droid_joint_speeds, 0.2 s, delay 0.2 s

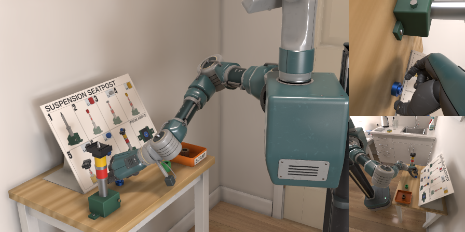R joints 83 55 -117 118 4 -63 42, 556 -212 783, 49 -57 -66, 75 66 -2, 28, tips 15 17 124, 16 76 125, 6 44 74, -10 40 66, -22 39 60. Torso joints 611. Base. Camera 136 979 1469, 18 -92 -36, -98 -18 -3

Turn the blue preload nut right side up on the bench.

[-0.06, -0.02, 0.00, -0.02, -0.04, -0.04, 0.05, 0.77, 0.000, 0.006, 0.000, 0.000, -0.007, 0.000, 0.005, 0.004, -0.001, -0.005, 0.000, 0.000, 0.000, 0.000, 0.000, 0.000, 0.000, 0.000, 0.00]
